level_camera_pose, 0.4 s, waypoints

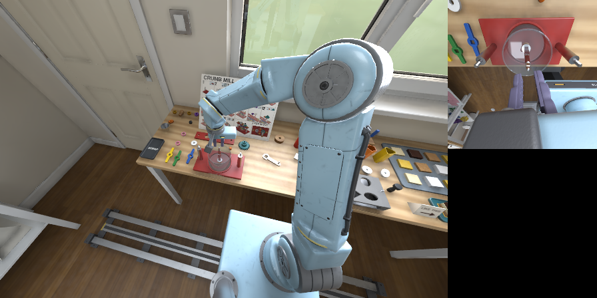R -31 493 394, 0 100 2, 100 0 -1, 18. Base. Camera 660, 0 80 60, 100 0 0
R492623349500600502600500499018 B500500500

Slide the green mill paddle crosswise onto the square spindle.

B500547500
